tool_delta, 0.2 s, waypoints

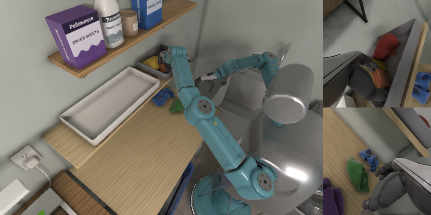R 287 744 820, 0 100 0, -88 0 48, 69, tips 15 5 125, 21 88 126, 4 89 125. L 28 585 813, -14 98 16, 34 20 -92, 55, tips 15 -11 124, 21 -81 125, 4 -81 125. Base. Camera 1787, 2 75 66, 100 -3 0

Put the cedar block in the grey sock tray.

R500500500499499501501t500500500i500500500m500499500 L500500500501500500510t501504500i500494500m500494500 B500501500
